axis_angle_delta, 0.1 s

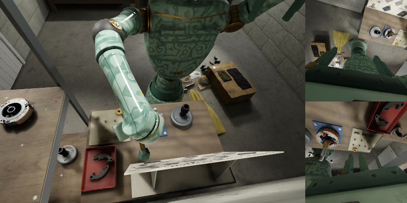R 550 -312 1037, -42 -20 -89, 45 -89 -1, 17. L 374 139 1321, 3 -1 -100, 0 -100 1, 110. Base. Camera 781 -286 1527, -55 12 -83, 14 99 6

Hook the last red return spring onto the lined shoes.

right position: -0.9 -6.6 -1.6; rotation: -0.03 0.04 -1.00 10.8
left position: 0.0 0.0 0.0
base: 0.0 0.0 0.0
